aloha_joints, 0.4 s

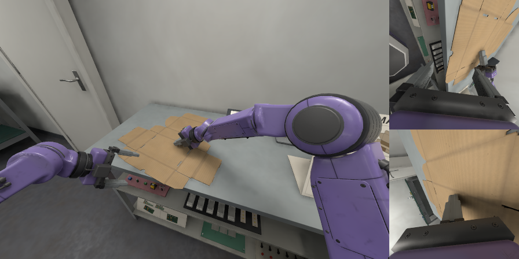R joints 138 0 23 91 -126 24 -14, 618 32 18, 42 65 -63, -33 -54 -78, 0. L joints 108 87 87 132 -51 -66 -67, 442 196 69, 38 -59 -71, 63 -39 67, 94. Torso joints 575. Base. Camera 136 -9 455, 80 -8 -60, -10 -100 0
[1.888, 1.520, 1.510, 2.301, -0.898, -1.153, -1.175, 1.00, 2.402, 0.006, 0.409, 1.580, -2.206, 0.417, -0.240, 0.00, 0.575, 0.000, 0.000, 0.000]

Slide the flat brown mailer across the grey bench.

[1.886, 1.524, 1.508, 2.299, -0.897, -1.153, -1.181, 1.00, 2.455, 0.079, 0.507, 1.762, -2.104, 0.264, -0.302, 0.00, 0.574, 0.000, 0.000, 0.000]
